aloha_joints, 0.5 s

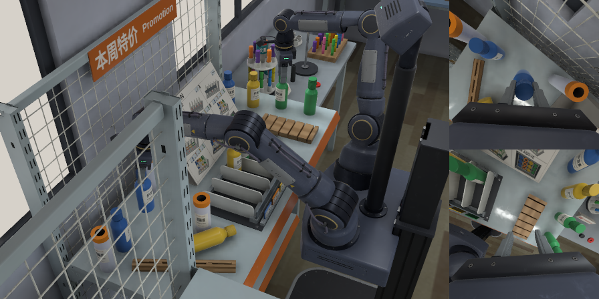R joints 10 10 3 89 -21 80 -34, 425 -340 273, 0 0 -100, 51 -86 0, 45. L joints -5 48 -12 50 -18 72 33, 661 285 197, 17 11 -98, 54 -84 0, 33. Torso joints 541. Base. Camera -113 1234 1278, 35 -69 -64, -90 -43 -2
[-0.095, 0.842, -0.208, 0.868, -0.306, 1.255, 0.579, 0.30, 0.170, 0.167, 0.060, 1.550, -0.361, 1.395, -0.591, 0.41, 0.541, 0.000, 0.000, 0.000]

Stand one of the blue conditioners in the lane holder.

[-0.371, 0.570, -0.227, 1.295, -0.375, 1.218, 0.802, 0.00, 0.170, 0.168, 0.060, 1.549, -0.362, 1.395, -0.591, 0.41, 0.541, 0.000, 0.000, 0.000]
